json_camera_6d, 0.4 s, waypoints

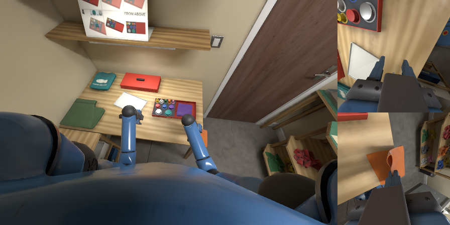R 214 156 819, 46 50 73, 88 -13 -46, 3. L -216 55 852, 3 27 96, -13 96 -26, 49. Base. Camera 866, 0 -51 -86
{"right": {"position": [0.214, 0.156, 0.819], "rotation": [0.136, -0.855, 0.500, 0.877, -0.130, -0.462], "gripper": 0.003}, "left": {"position": [-0.216, 0.055, 0.852], "rotation": [0.991, 0.119, -0.067, -0.132, 0.957, -0.259], "gripper": 0.049}, "base": [0.000, 0.000, 0.000]}

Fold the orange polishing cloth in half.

{"right": {"position": [0.191, 0.166, 0.841], "rotation": [0.136, -0.856, 0.499, 0.771, -0.225, -0.596], "gripper": 0.000}, "left": {"position": [-0.216, 0.055, 0.852], "rotation": [0.991, 0.119, -0.067, -0.132, 0.957, -0.259], "gripper": 0.049}, "base": [0.000, 0.000, 0.000]}
